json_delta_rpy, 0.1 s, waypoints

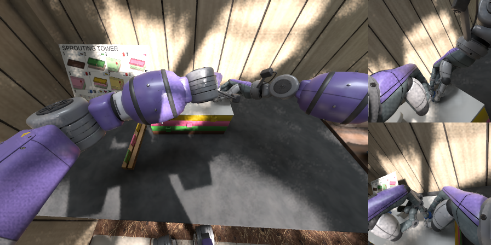R 534 -224 153, 8 82 -56, 98 -16 -9, 7, tips 13 32 124, 15 62 125, 7 45 62, -10 43 55. L 531 -216 166, 26 -26 -93, -82 45 -35, 0, tips 21 -44 80, 17 -47 124, 6 -44 74, -10 -40 66. Base. Camera 168 -15 480, 62 -13 -78, -21 -98 0

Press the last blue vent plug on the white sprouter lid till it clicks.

{"right": {"position": {"x": 1.1, "y": -0.9, "z": 1.6}, "rotation": {"roll": 0.7, "pitch": -0.3, "yaw": 0.2}, "grip": 0.00, "thumb": {"thumb_x": 2.6, "thumb_y": 15.2, "thumb_z": -4.8}, "index": {"index_x": 3.2, "index_y": -17.3, "index_z": -5.8}, "middle": {"middle_x": -0.1, "middle_y": -0.9, "middle_z": 0.9}, "ring": {"ring_x": 0.1, "ring_y": -0.9, "ring_z": 1.0}}, "left": {"position": {"x": -0.2, "y": 0.3, "z": -18.9}, "rotation": {"roll": 1.0, "pitch": 0.9, "yaw": 0.0}, "thumb": {"thumb_x": 0.0, "thumb_y": -0.1, "thumb_z": 0.1}, "index": {"index_x": 0.2, "index_y": -0.2, "index_z": 0.8}, "middle": {"middle_x": 0.0, "middle_y": 0.2, "middle_z": 0.7}, "ring": {"ring_x": 0.0, "ring_y": 0.0, "ring_z": -0.1}}}
